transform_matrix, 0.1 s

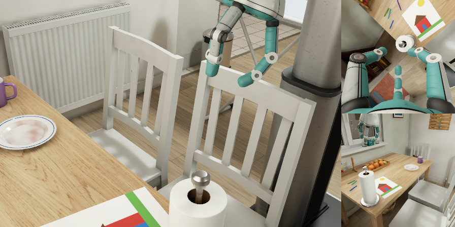R 13 -807 462, -3 -42 -91, -16 90 -41, 52, tips 0 -37 147, 28 16 147, -28 16 147. Camera 361 -1255 718, -61 60 -52, 68 74 4
matrix: -0.987 -0.158 -0.029 0.013 -0.131 0.899 -0.418 -0.807 0.092 -0.409 -0.908 0.462; gripper: 0.052; thumb: 0.000 -0.037 0.147; index: 0.028 0.016 0.147; middle: -0.028 0.016 0.147

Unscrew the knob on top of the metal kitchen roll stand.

matrix: -0.987 -0.158 -0.029 0.013 -0.131 0.899 -0.418 -0.808 0.092 -0.409 -0.908 0.461; gripper: 0.048; thumb: 0.000 -0.035 0.147; index: 0.027 0.016 0.147; middle: -0.027 0.016 0.147
